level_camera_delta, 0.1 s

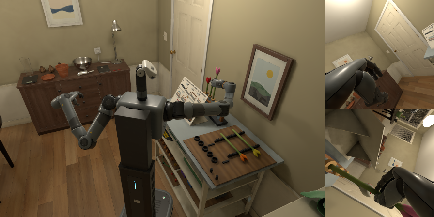R 462 855 1665, 20 23 95, -98 1 20, 7, tips 17 34 123, 24 58 125, 6 58 125, -14 42 57. L -642 891 1419, 15 82 56, -21 58 -79, 45, tips 17 -16 123, 26 -77 124, 6 -77 124, -13 -41 67. Base. Camera 1186, 0 56 83, 100 0 0

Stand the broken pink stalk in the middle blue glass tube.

R500503500500500500493t502515495i499492497m500492497r500499501 Lt500500500i500500500m500501500r500500500 B500500500
